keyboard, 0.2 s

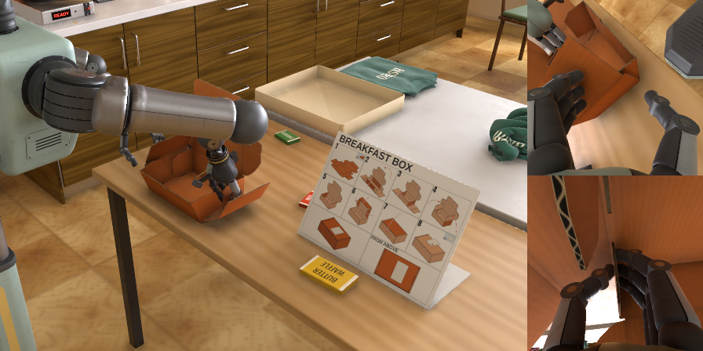R -95 968 1530, 18 95 25, -68 -6 73, 0, tips 0 -7 144, 23 7 146, 0 7 146, -23 7 147. L -356 905 1673, 52 66 -54, -80 59 -5, 83, tips 0 51 145, 23 -50 147, 0 -50 147, -23 -49 147. Base. Camera 1011, 0 51 86, 100 0 0

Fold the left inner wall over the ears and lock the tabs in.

L> d2 r1 s19 k4 q10 l1
